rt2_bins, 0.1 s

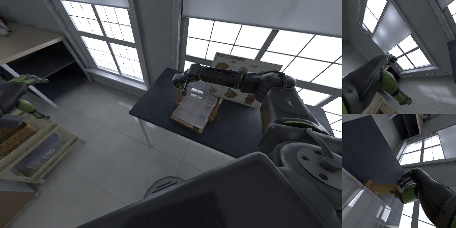R 620 -282 165, 29 -38 -88, 75 66 -4, 8, tips 13 34 124, 20 57 125, 5 56 125, -10 43 56, -22 41 51. L 521 310 357, 56 -12 -82, -80 17 -57, 96, tips 15 20 118, 21 -114 120, 4 -114 121, -13 -115 117, -28 -112 97. Base. Camera 92 -24 660, 56 -20 -81, -34 -94 0

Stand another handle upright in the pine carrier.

0 128 128 125 128 128 128 255 128 128 128 128 128 128 128 128 128 128 128 128 128 128 128 128 128 128 128 128 128 0 128 128 128 128 128 128 128 128 128 128 128 128 128 128 128 128 128 128
